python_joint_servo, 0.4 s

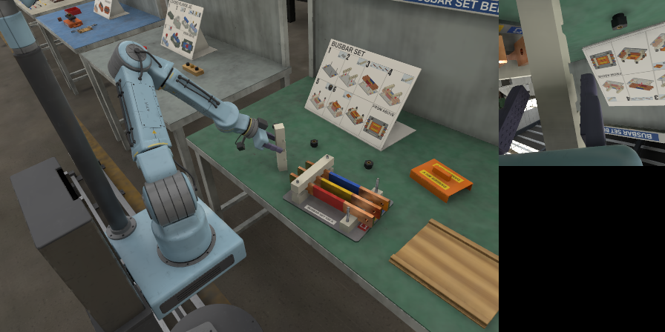R joints -76 53 -59 133 28 -12 48, 502 115 112, 67 -40 -62, 51 86 0, 55. Torso joints 564. Camera -119 -666 824, 42 65 -63, 78 -62 -12
arm.servo_j([-1.333, 0.923, -1.037, 2.326, 0.489, -0.203, 0.839])
arm.gripper.move(0.055)
torso.move(0.564)

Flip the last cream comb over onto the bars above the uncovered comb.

arm.servo_j([-1.327, 0.913, -1.031, 2.362, 0.491, -0.263, 0.850])
arm.gripper.move(0.015)
